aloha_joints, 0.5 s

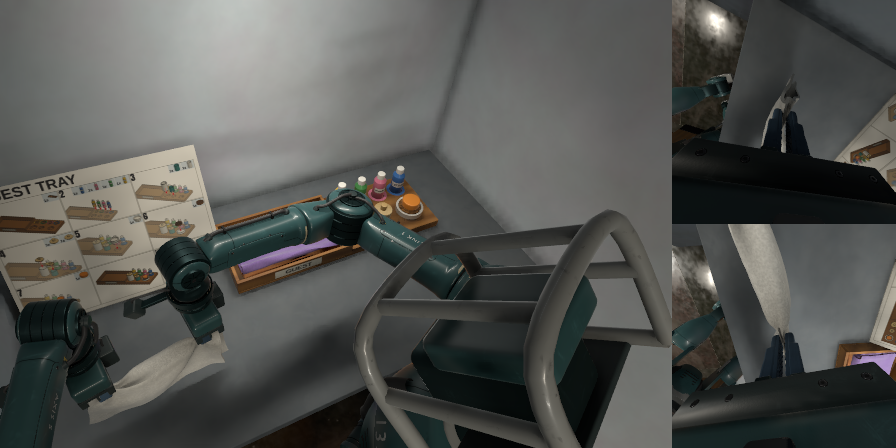R joints 89 7 -77 79 86 -102 2, 474 23 160, 0 0 -100, 93 -36 0, 6. L joints 101 35 -97 82 -81 91 -63, 532 187 162, 1 1 -100, 94 -33 0, 7. Torso joints 336. Base. Camera 115 249 903, 31 -59 -74, -83 -55 8
[1.767, 0.611, -1.685, 1.434, -1.422, 1.593, -1.093, 0.07, 1.547, 0.125, -1.351, 1.378, 1.503, -1.779, 0.037, 0.05, 0.336, 0.000, 0.000, 0.000]

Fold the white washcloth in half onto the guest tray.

[1.824, 0.594, -1.686, 1.602, -1.366, 1.597, -0.795, 0.06, 1.614, 0.305, -1.392, 1.593, 1.618, -1.762, -0.039, 0.05, 0.330, 0.000, 0.000, 0.000]
